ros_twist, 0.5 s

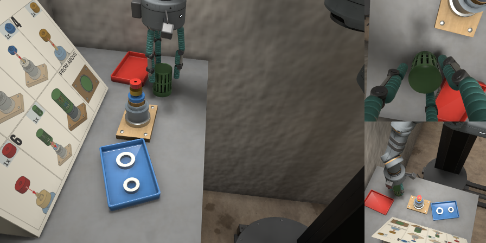R 519 -255 69, 0 0 -100, 57 82 0, 62. Base. Camera 438 352 485, 2 -71 -70, -99 -9 7

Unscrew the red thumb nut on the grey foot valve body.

twist: {linear: {x: 0.001, y: -0.001, z: 0.082}, angular: {x: 0.00, y: 0.00, z: 0.00}}
gripper: {position: 0.062}
cmd_vel: {linear: {x: 0.000, y: 0.000}, angular: {z: 0.000}}
